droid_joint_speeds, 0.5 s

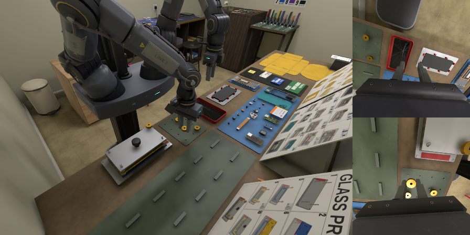R joints -11 52 19 99 -46 50 -40, 440 -13 69, 0 0 -100, -98 -20 0, 25. L joints -5 10 -9 124 -26 48 28, 347 254 164, 0 0 -100, -22 97 0, 35. Torso joints 511. Base. Camera 755 -377 533, -54 54 -65, 70 72 1

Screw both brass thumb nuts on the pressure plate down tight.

[0.71, -0.46, 0.21, 0.34, -0.06, 0.03, -1.36, 0.87, -0.75, 0.44, 0.01, 0.01, 0.06, -0.21, 2.11, 0.68, 0.000, 0.000, 0.000, 0.000]
